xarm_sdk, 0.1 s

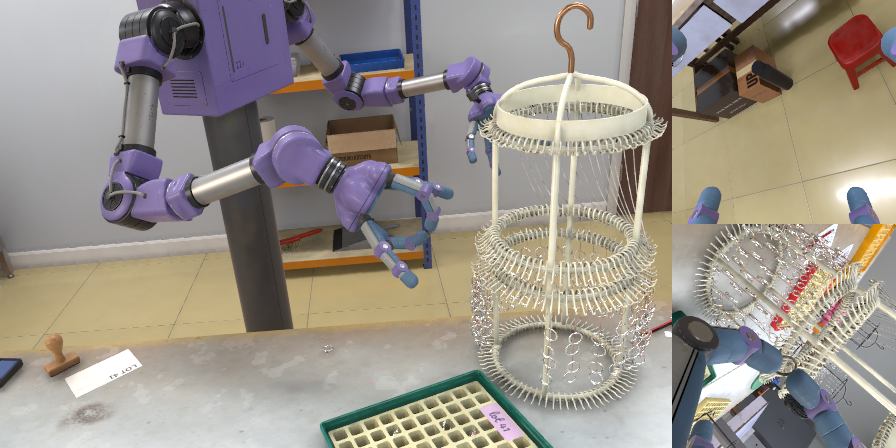R 708 -386 991, 82 18 -54, 56 -12 82, 12, tips 0 -16 162, 121 0 175, 0 16 162, -121 0 174. L 668 327 898, 54 -55 -64, -72 -70 -1, 195, tips 0 110 179, 110 0 179, 0 -110 179, -110 0 179. Camera 1049 -1260 1458, -47 78 -42, 88 47 -11
right.set_servo_cartesian([708.5, -386.1, 991.1, 123.5, -11.4, 95.0])
right.set_gripper_position(51)
right.move_thumb(0.0, -15.6, 162.3)
right.move_index(121.4, -0.2, 174.6)
right.move_middle(0.3, 15.8, 162.3)
right.move_ring(-121.5, -0.1, 173.9)
left.set_servo_cartesian([668.2, 326.7, 897.7, -178.8, -50.5, -46.8])
left.set_gripper_position(850)
left.move_thumb(0.0, 109.8, 178.8)
left.move_index(109.9, 0.0, 178.8)
left.move_middle(0.1, -109.9, 178.8)
left.move_ring(-109.9, 0.0, 178.8)

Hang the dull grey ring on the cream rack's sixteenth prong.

right.set_servo_cartesian([729.8, -355.5, 989.1, 123.1, -11.1, 95.6])
right.set_gripper_position(0)
right.move_thumb(0.0, -13.2, 160.3)
right.move_index(121.8, -0.2, 173.8)
right.move_middle(0.3, 11.1, 159.3)
right.move_ring(-122.3, -0.1, 173.5)
left.set_servo_cartesian([668.1, 326.5, 897.7, -178.8, -50.5, -46.8])
